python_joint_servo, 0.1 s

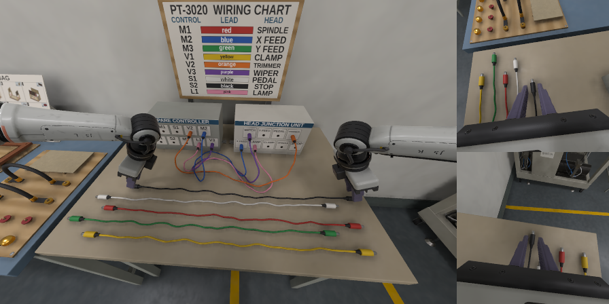R joints 106 50 -124 106 -103 91 -34, 440 -391 45, 0 -50 -87, -100 0 0, 26. L joints 104 44 -121 105 -102 93 -31, 448 353 45, 1 50 -87, 100 -1 0, 26. Torso joints 355. Base. Head 3 44. Camera 152 4 487, 72 4 -69, 5 -100 0
right.servo_j([1.852, 0.876, -2.165, 1.855, -1.803, 1.588, -0.595])
right.gripper.move(0.026)
left.servo_j([1.813, 0.772, -2.115, 1.833, -1.772, 1.617, -0.533])
left.gripper.move(0.026)
torso.move(0.355)
base.move(0.000, 0.000, 0.000)
head.move(0.054, 0.768)

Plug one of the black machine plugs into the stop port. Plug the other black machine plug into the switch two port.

right.servo_j([1.841, 0.877, -2.169, 1.849, -1.812, 1.578, -0.596])
left.servo_j([1.801, 0.774, -2.120, 1.828, -1.783, 1.606, -0.533])
